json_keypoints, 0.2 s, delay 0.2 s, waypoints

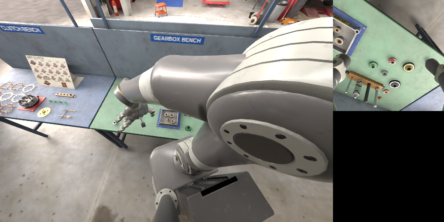R 356 176 309, 16 1 -99, -8 100 0, 119, tips 0 -72 176, 30 125 157, 0 70 178, -30 125 157. Base. Head -19 58. Camera 6 134 892, 51 -17 -84, -33 -95 0
{"arm": {"points": [337.4, 175.2, 427.4, 361.7, 106.8, 309.2, 350.6, 245.7, 308.6], "thumb": [0.0, -72.2, 175.9], "index": [30.3, 124.8, 156.8], "middle": [0.0, 70.4, 177.9], "ring": [-30.3, 124.8, 156.8]}, "base": [0.0, 0.0, 0.000], "head": [-0.332, 1.005]}

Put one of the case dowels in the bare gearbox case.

{"arm": {"points": [346.0, 134.9, 405.8, 340.2, 79.4, 286.6, 383.4, 178.4, 287.3], "thumb": [0.0, -58.4, 175.9], "index": [30.3, 125.4, 156.9], "middle": [0.0, 51.1, 177.9], "ring": [-30.3, 125.4, 156.9]}, "base": [0.8, 0.0, -0.001], "head": [-0.315, 1.004]}
